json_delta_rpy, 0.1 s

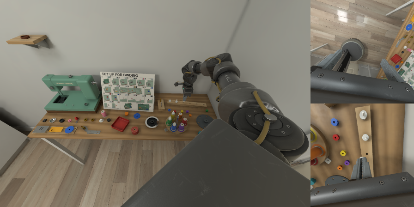R 484 -657 83, 0 0 -100, 75 -66 0, 4. L 380 280 481, 0 0 -100, 78 -62 0, 110. Base. Camera 113 -50 747, 53 -43 -73, -63 -78 0

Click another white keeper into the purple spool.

{"right": {"position": {"x": -11.3, "y": 15.2, "z": 8.5}, "rotation": {"roll": 0.0, "pitch": 0.1, "yaw": -1.0}, "grip": 0.00}}
